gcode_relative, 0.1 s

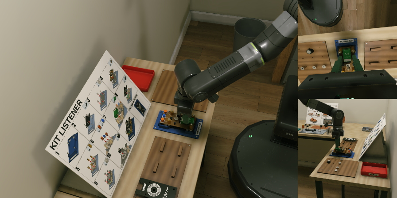R 349 -445 66, 0 0 -100, 99 10 0, 31. Camera 978 -239 995, -55 -31 -78, -41 91 -8

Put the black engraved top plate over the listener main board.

G91 G1 X11.5 Y-1.1 Z9.2 A-0.3 B-0.3 C0.0 S71.4
